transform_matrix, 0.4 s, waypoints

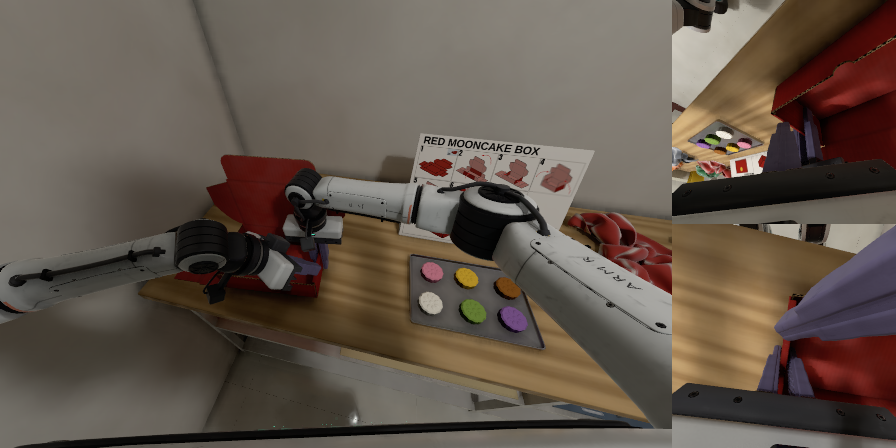R 482 27 827, -1 -7 -100, 16 98 -7, 13. L 422 41 898, 31 -53 -79, 71 68 -17, 0. Base. Head -2 48. Camera 149 -2 1357, 67 -2 -74, -3 -100 0
right matrix: -0.987 0.158 -0.009 0.482 0.159 0.985 -0.073 0.027 -0.003 -0.073 -0.997 0.827; gripper: 0.013
left matrix: -0.627 0.714 0.313 0.422 0.511 0.680 -0.527 0.041 -0.588 -0.170 -0.791 0.898; gripper: 0.000
base: 0.000 0.000 0.000
head: -0.031 0.839

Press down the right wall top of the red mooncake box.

right matrix: -0.988 0.153 -0.011 0.482 0.154 0.984 -0.085 0.026 -0.002 -0.086 -0.996 0.825; gripper: 0.009
left matrix: -0.627 0.714 0.312 0.420 0.511 0.679 -0.527 0.045 -0.588 -0.171 -0.791 0.885
head: -0.030 0.833
